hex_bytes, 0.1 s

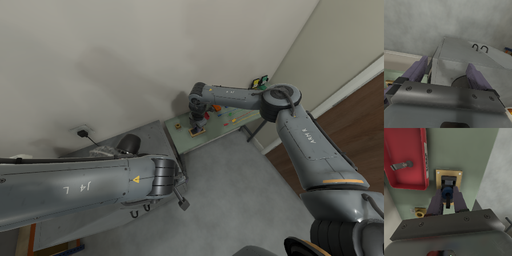R 31 674 407, 0 100 0, 64 0 -76, 27. L -75 574 74, 0 100 0, -90 0 -44, 94. Camera 711, 0 85 52, 100 0 0

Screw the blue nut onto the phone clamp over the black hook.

7FE7FE7F480280091FFF1800800800800800800000
